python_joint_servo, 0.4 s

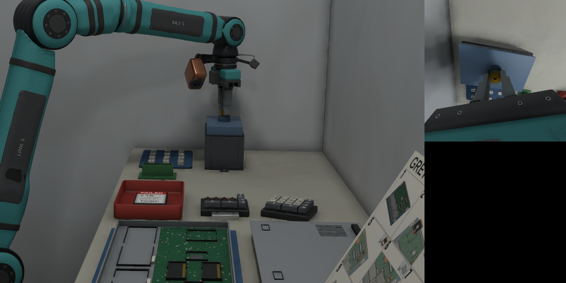R joints -27 12 86 0 82 -164, 702 319 155, 1 0 -100, 19 -98 0, 23. Camera 227 -1626 501, 22 95 -21, 98 -22 2
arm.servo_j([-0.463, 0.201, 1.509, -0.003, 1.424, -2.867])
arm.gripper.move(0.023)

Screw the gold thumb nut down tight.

arm.servo_j([-0.465, 0.203, 1.509, -0.007, 1.426, -1.975])
arm.gripper.move(0.000)
